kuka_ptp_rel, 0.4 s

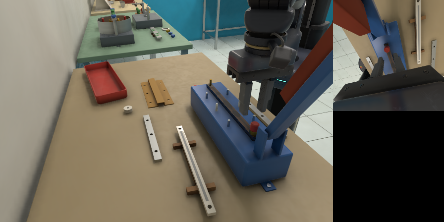R joints -20 48 60 0 72 -41, 586 197 138, -1 0 -100, 87 -48 0, 30. Torso joints 496. Base. Camera 983 391 399, -54 -65 -54, -74 67 -5

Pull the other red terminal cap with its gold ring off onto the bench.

PTP_REL {A1 -0.91, A2 2.10, A3 -2.98, A4 0.00, A5 0.87, A6 0.92}
